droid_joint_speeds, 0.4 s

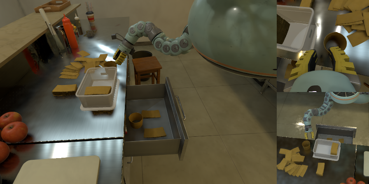R joints -43 9 -7 24 23 -34 128, 430 419 304, -19 62 -76, 95 30 1, 32. Torso joints 690. Camera -386 303 725, 77 0 -63, -3 -100 -5

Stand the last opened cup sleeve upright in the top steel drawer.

[-0.06, 0.03, 0.00, -0.07, -0.05, 0.08, 0.00, 0.66, 0.000]
